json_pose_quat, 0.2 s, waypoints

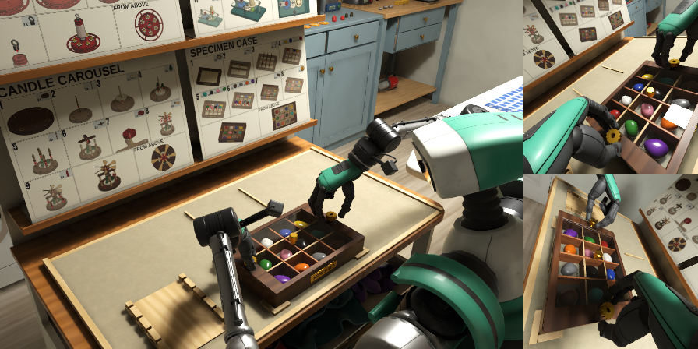R 461 -11 73, 0 0 -100, 62 78 1, 33, tips 15 23 124, 23 71 126, 6 71 126, -10 40 66, -21 40 59. L 483 242 73, -15 -29 -94, -84 54 -4, 19, tips 15 -29 124, 24 -63 126, 7 -65 126, -10 -43 56, -22 -42 51. Base. Camera -51 763 709, 60 -62 -50, -72 -70 1
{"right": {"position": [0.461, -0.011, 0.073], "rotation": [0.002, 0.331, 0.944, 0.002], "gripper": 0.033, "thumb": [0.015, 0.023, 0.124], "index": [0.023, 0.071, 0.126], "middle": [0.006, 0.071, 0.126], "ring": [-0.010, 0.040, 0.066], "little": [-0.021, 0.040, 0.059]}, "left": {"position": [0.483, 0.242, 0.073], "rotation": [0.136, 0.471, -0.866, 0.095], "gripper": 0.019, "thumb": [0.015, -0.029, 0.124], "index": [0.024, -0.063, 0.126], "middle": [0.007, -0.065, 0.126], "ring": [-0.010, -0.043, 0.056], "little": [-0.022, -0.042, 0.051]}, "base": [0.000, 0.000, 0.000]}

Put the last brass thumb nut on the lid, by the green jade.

{"right": {"ring": [-0.010, 0.041, 0.066]}, "left": {"position": [0.482, 0.242, 0.073], "rotation": [0.137, 0.472, -0.866, 0.095], "gripper": 0.025, "thumb": [0.015, -0.026, 0.124], "index": [0.024, -0.066, 0.126], "middle": [0.007, -0.068, 0.126], "ring": [-0.010, -0.043, 0.055], "little": [-0.021, -0.042, 0.051]}}
